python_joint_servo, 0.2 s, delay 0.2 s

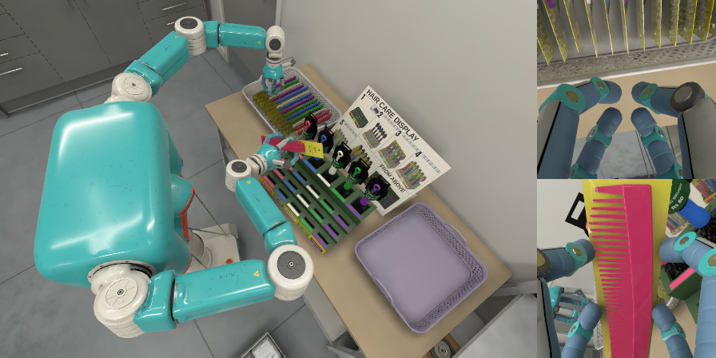R joints 86 24 -84 115 7 -75 -72, 470 96 290, 82 50 -27, -34 5 -94, 63, tips 0 -38 123, 38 0 123, 0 39 122, -38 0 123. L joints 63 70 -60 73 -83 87 -16, 511 448 179, -3 -14 -99, 86 -51 4, 16, tips 0 15 123, 14 0 123, 0 -14 123, -14 0 123. Torso joints 504. Base. Camera 276 -353 981, 14 44 -89, 97 -23 4
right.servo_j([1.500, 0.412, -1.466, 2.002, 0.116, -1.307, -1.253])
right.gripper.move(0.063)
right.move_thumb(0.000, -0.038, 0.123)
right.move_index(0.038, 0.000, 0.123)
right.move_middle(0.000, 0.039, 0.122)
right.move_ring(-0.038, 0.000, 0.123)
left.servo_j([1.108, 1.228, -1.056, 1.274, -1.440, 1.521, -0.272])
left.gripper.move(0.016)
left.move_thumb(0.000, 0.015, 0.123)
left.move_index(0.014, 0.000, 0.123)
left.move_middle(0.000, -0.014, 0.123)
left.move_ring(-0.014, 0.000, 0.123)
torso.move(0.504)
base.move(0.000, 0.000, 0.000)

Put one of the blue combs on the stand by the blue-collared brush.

right.servo_j([1.664, 0.220, -1.779, 1.807, -0.036, -1.413, -1.590])
right.gripper.move(0.048)
right.move_thumb(0.000, -0.015, 0.115)
right.move_index(0.006, 0.000, 0.110)
right.move_middle(0.000, 0.006, 0.110)
right.move_ring(-0.006, 0.000, 0.110)
left.servo_j([1.037, 1.146, -1.120, 1.084, -1.579, 1.380, -0.312])
left.move_index(0.015, 0.000, 0.123)
left.move_ring(-0.014, 0.000, 0.122)
